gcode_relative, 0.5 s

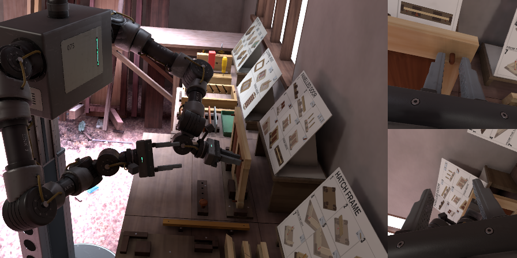R 501 -69 339, 87 48 10, 30 -36 -88, 56. L 643 162 228, 90 34 -26, 35 -94 0, 22. Base. Camera 878 -1045 1015, -28 83 -49, 93 36 7

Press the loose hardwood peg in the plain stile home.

T2 G91 G1 X-27.4 Y-3.9 Z-83.5 A-12.3 B6.6 C5.4 S21.7
